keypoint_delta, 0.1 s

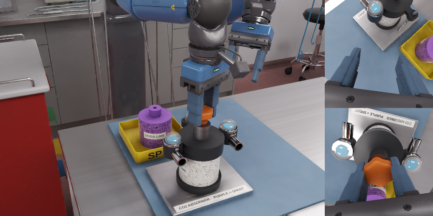R 84 359 617, 0 100 0, -70 0 -72, 39. L 191 332 767, -27 83 -48, -88 0 48, 59. Base. Camera 555, 0 49 87, 100 0 0

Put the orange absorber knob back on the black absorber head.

R500500500514501514487501485 L500500500 B500500500
